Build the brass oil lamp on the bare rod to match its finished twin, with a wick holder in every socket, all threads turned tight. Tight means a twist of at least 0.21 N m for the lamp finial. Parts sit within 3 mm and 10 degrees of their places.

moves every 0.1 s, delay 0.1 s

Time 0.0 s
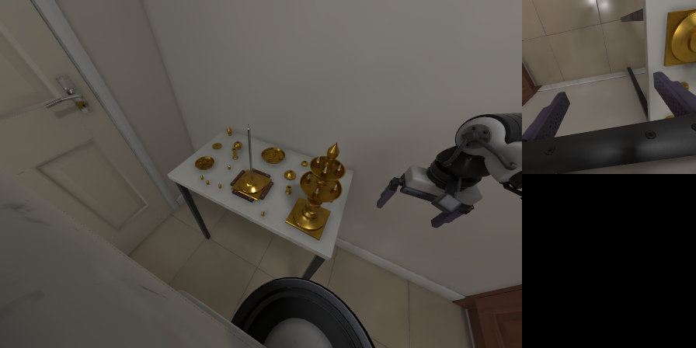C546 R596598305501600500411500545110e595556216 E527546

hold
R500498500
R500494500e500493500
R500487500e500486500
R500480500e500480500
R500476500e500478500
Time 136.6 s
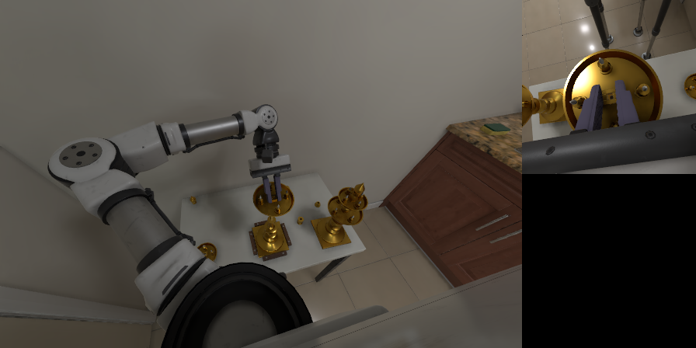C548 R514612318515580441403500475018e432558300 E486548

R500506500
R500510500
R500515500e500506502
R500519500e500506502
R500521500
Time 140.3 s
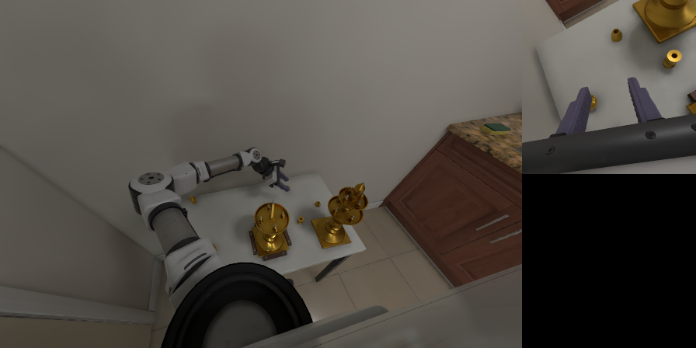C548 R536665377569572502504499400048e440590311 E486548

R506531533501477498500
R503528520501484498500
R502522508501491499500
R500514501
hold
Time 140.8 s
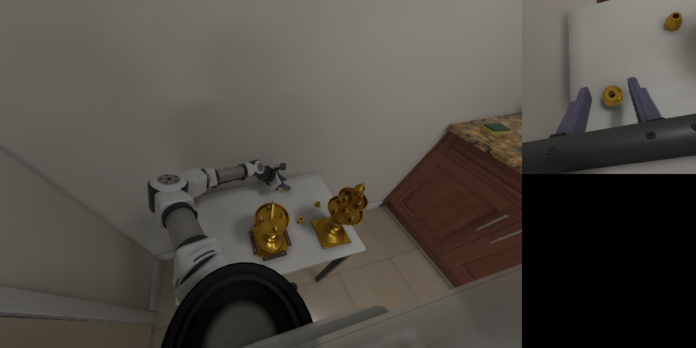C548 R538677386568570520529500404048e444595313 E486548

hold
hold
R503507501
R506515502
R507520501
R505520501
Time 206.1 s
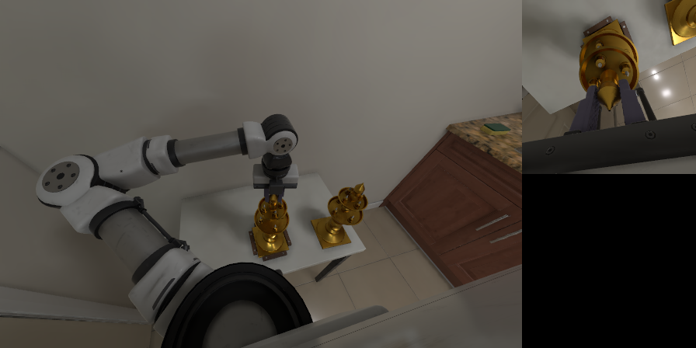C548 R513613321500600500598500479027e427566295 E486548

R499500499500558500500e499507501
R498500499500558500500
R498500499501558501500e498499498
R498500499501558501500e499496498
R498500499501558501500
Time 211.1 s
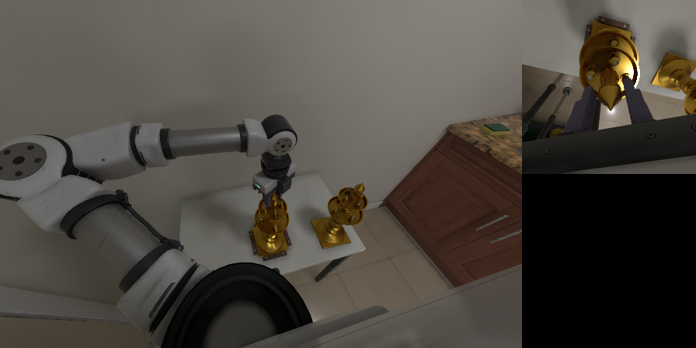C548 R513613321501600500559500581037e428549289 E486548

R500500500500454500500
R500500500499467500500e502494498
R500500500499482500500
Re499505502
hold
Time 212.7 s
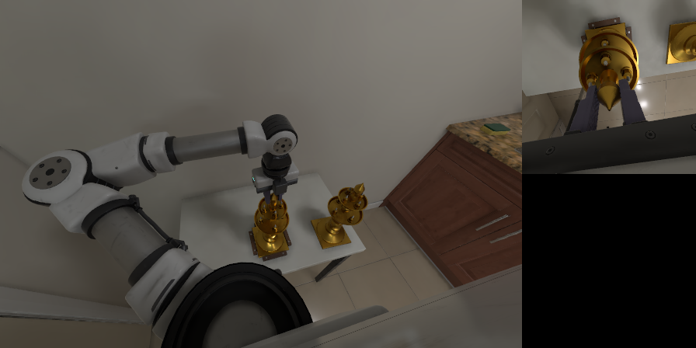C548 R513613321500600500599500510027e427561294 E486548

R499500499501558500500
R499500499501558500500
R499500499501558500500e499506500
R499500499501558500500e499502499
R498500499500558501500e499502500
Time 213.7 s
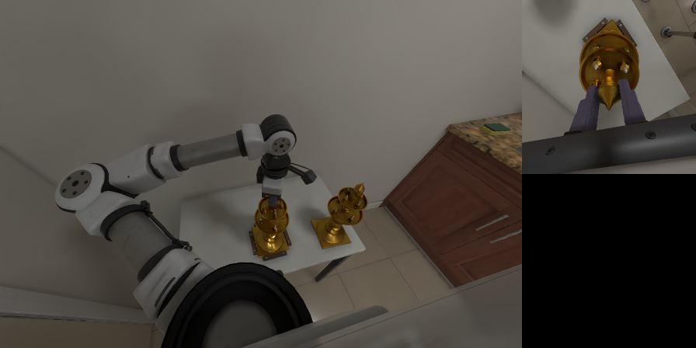C548 R513614321501600499451500413027e427569296 E486548

R498500500502558501500e500497499
R498500500501558500500e499498498
R499500500501558500500e499500499
R499500500502558500500e499498498
R499499500502558500500
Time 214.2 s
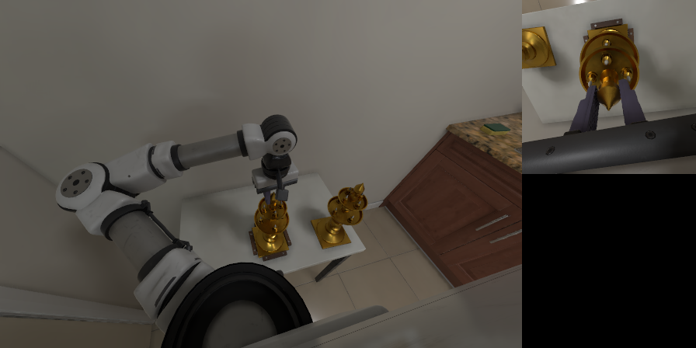C548 R513613320500600499401500488027e427569296 E486548

R499499500501558500500e498495497
R499499500501558500500e499498498
R499500500501556500510
R499499500501546500500
R499499500501533500500
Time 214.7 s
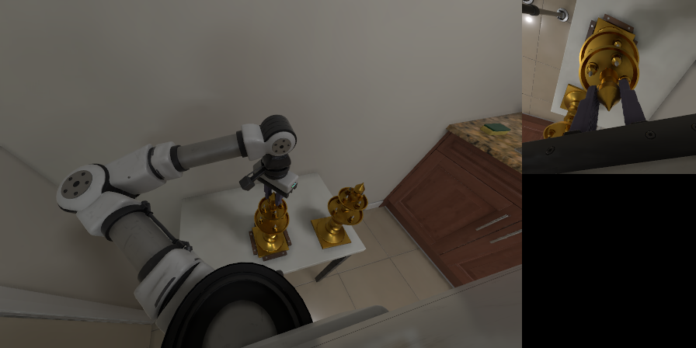C548 R513613320501600500434501575027e427571297 E486548

R499499500501518500500
R499499500500507501500
hold
R500501500500500500500
hold
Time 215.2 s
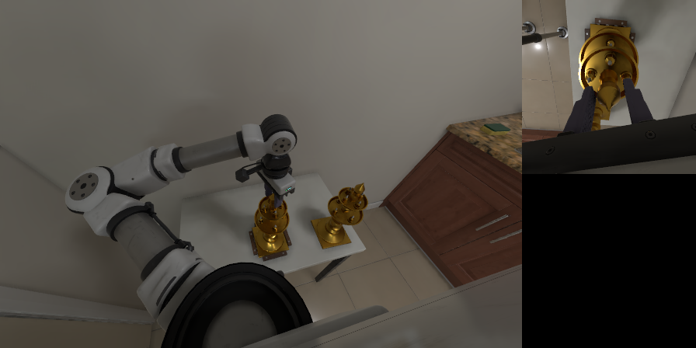C548 R513613321500600500447500585037e427573297 E486548

R500500500
hold
hold
R500500500500479500500
R500500500499458500500
R500500500499448500500
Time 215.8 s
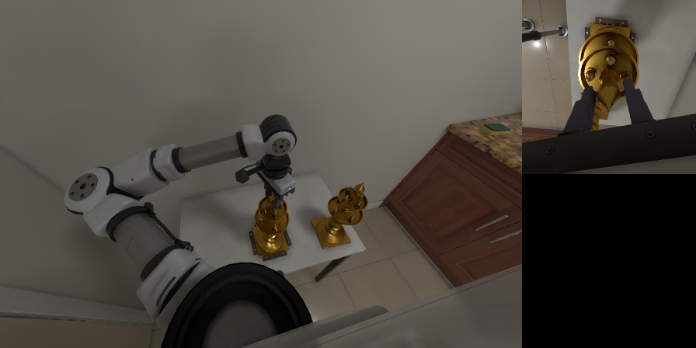C548 R513613321501600500432500573037e427570296 E486548

R500500500499447500500
R500500500500447500500
R500500500500447499500
R500500500499447499500
R500500500499449499463e501477492
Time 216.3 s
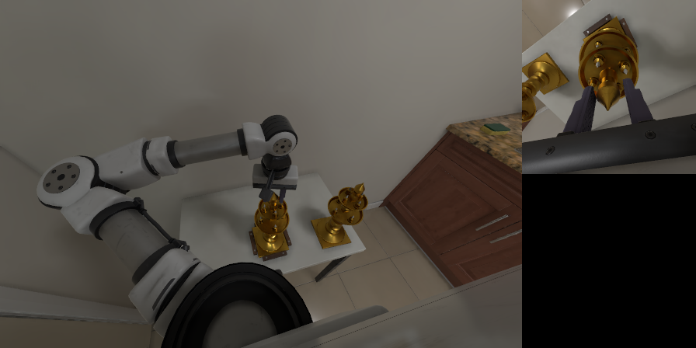C548 R513613321501600500401501487037e426561293 E486548

R500500500499458500500
R500499499499468500500
R500500500500482500500
R499500500
R499500500500499500500
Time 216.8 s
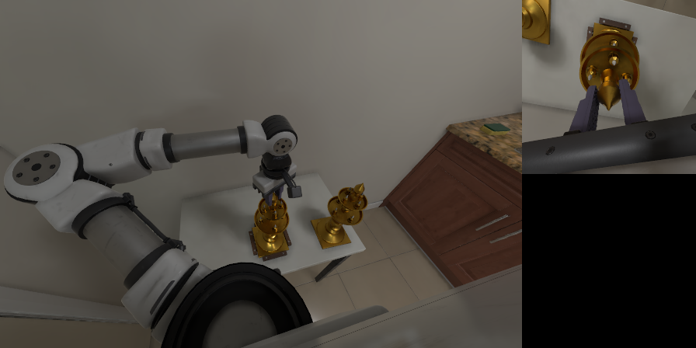C548 R513613321500600500424500435027e427554291 E486548

hold
hold
hold
R499500500500522500500
R499500500501544500500
R499500500501555500500
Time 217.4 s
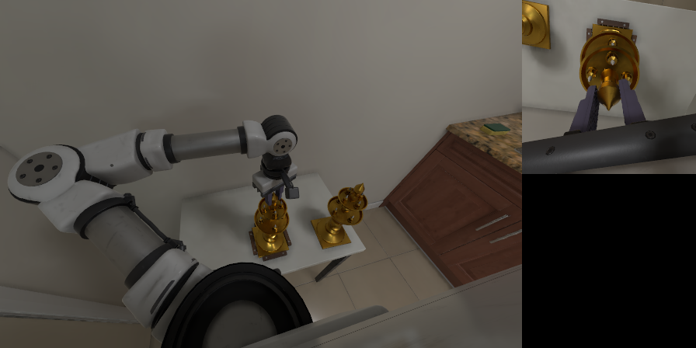C548 R513613321501600500409500459027e427557293 E486548

R499500500501553500500
R499500500501541500500
R499500500501528500500
R500500500500493500500
hold
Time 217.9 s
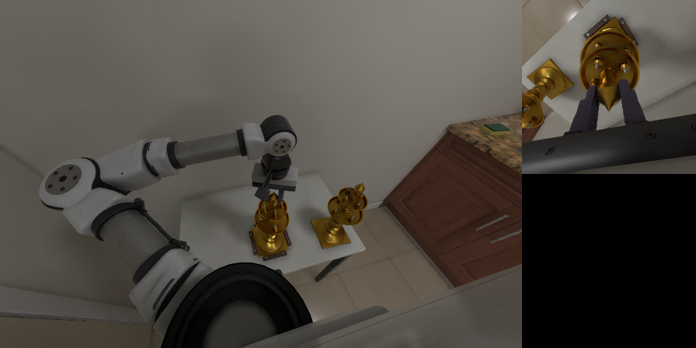C548 R513613320501600500401501510027e426564295 E486548

hold
hold
hold
R500500500500514500500
R500500500500527500500
R500500500500523500500
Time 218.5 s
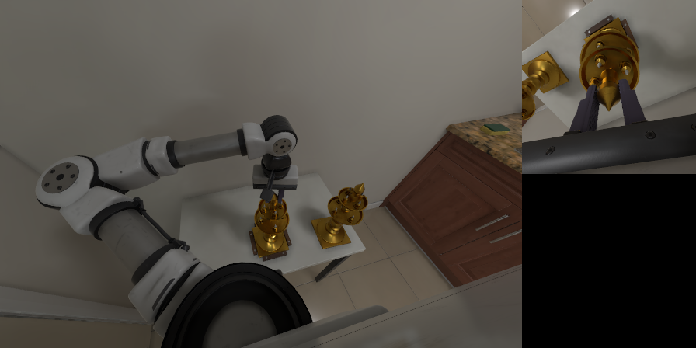C548 R513613320501600500402501520027e427565295 E486548

hold
hold
hold
R500500501500501500533
hold
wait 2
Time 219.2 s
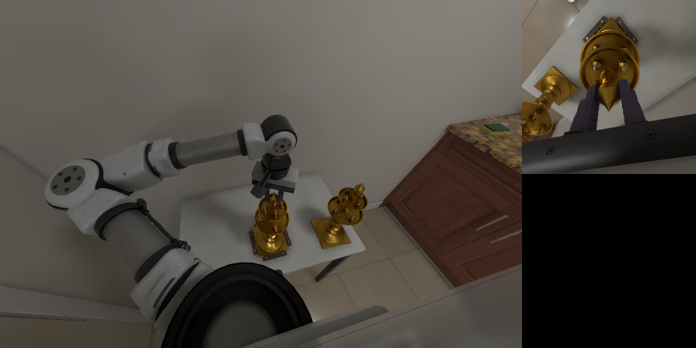C548 R513613320501600499404501528028e427566295 E486548

R500500500
hold
hold
hold
R500495500
R500487500
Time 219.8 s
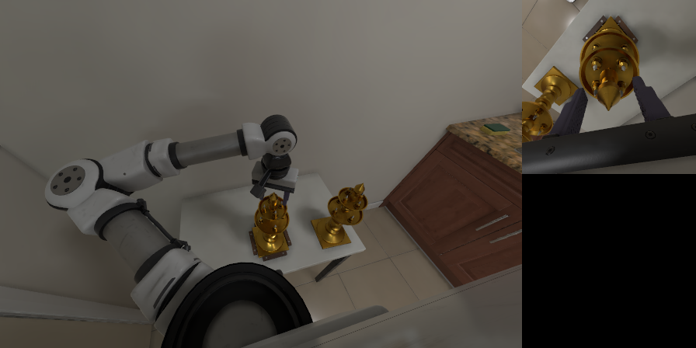C548 R513613320501600499404501528060e427566295 E486548

R500476500
R500465499
R496459498e501472491
R490459495e496465479
R481464490e490475471
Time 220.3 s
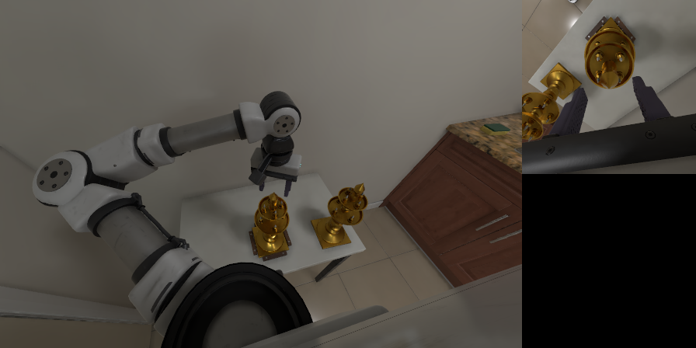C548 R512598320501600499404501528060e427554291 E486548

R471472484e483490464
R467482482e481491455
R469489484e483493456
R478494488e489499470
R489498494
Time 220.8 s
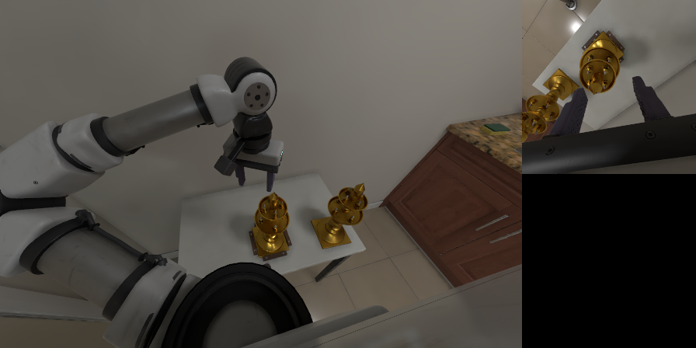C548 R498586312501600500404501528060e419550272 E486548

hold
hold
hold
hold
hold
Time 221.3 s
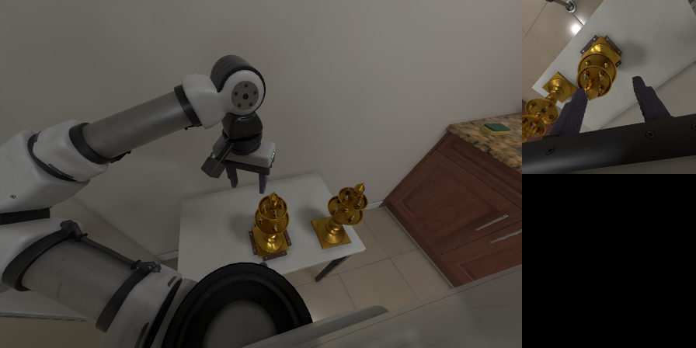C548 R497586311501600499404501528060e419550271 E486548

hold
hold
hold
hold
hold
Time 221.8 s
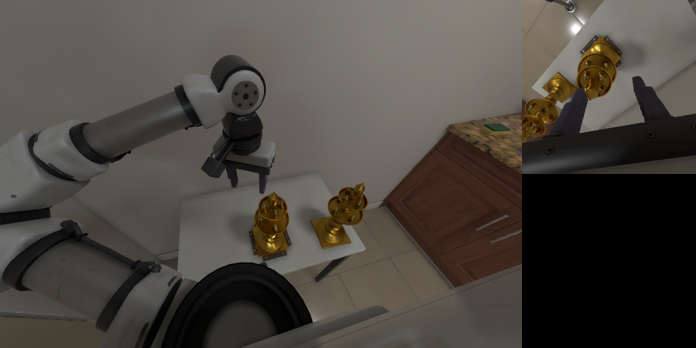C548 R497586311501600499404501528060e419550271 E486548

done
